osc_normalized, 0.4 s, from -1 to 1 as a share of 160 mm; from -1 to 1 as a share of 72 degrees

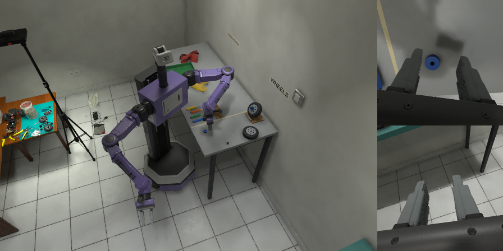R 598 -681 163, 66 -54 -52, -63 -78 0, 36. L 365 139 75, 5 7 -100, 75 -66 -1, 50. Base. Camera 1120 -900 1523, -45 48 -75, 74 67 -2

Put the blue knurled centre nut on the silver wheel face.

[0.000, 0.000, 0.000, 0.000, 0.000, 0.000, 0.24, -0.106, -0.067, -0.008, -0.030, 0.017, -0.018, -0.06, 0.000, 0.000, 0.000]
